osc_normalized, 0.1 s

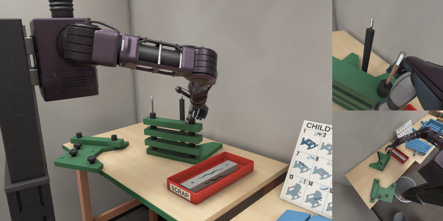R 540 78 940, -17 34 -92, 86 50 2, 74, tips 12 -4 104, 18 82 106, 3 83 106, -11 83 102, -23 82 88. Base. Camera -93 -900 1290, 45 86 -26, 88 -47 -4

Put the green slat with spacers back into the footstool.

[-0.005, 0.002, 0.003, 0.000, 0.000, 0.000, -0.85, 0.000, 0.000, 0.000, 0.000, 0.000, 0.000, 0.000, 0.000, 0.000, 0.000, 0.000, 0.000, 0.000, 0.000, 0.000, 0.000, 0.000, 0.000]
